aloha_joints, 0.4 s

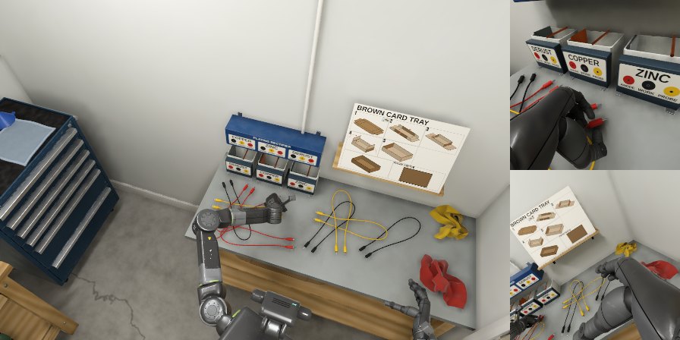R joints 109 89 -58 123 -77 56 -93, 425 -263 374, 31 85 -42, 94 -34 -1, 96, tips 15 -12 123, 21 106 124, 4 106 125, -13 107 122, -28 104 102. L joints 112 48 -119 91 -130 62 -46, 663 330 40, 45 -22 -87, -45 -89 0, 10, tips 18 -29 106, 18 -65 107, 6 -43 75, -10 -40 66, -21 -39 60. Torso joints 195. Base. Camera -168 -120 1602, 48 35 -81, 58 -81 -1
[1.957, 0.831, -2.074, 1.584, -2.273, 1.088, -0.811, 0.10, 0.018, -0.029, 0.106, 0.018, -0.065, 0.107, 0.006, -0.043, 0.075, -0.010, -0.040, 0.066, -0.021, -0.039, 0.060, 1.908, 1.546, -1.008, 2.139, -1.343, 0.981, -1.628, 1.00, 0.015, -0.012, 0.123, 0.021, 0.106, 0.124, 0.004, 0.106, 0.125, -0.013, 0.107, 0.122, -0.028, 0.104, 0.102, 0.195, 0.000, 0.000, 0.000]

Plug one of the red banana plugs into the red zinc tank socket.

[1.881, 0.825, -2.082, 1.505, -2.317, 1.014, -0.798, 0.10, 0.018, -0.029, 0.106, 0.017, -0.064, 0.108, 0.006, -0.043, 0.075, -0.010, -0.040, 0.065, -0.021, -0.039, 0.059, 1.909, 1.547, -1.008, 2.139, -1.342, 0.981, -1.628, 1.00, 0.015, -0.012, 0.123, 0.021, 0.106, 0.124, 0.004, 0.106, 0.125, -0.013, 0.107, 0.122, -0.028, 0.104, 0.102, 0.195, 0.000, 0.000, 0.000]
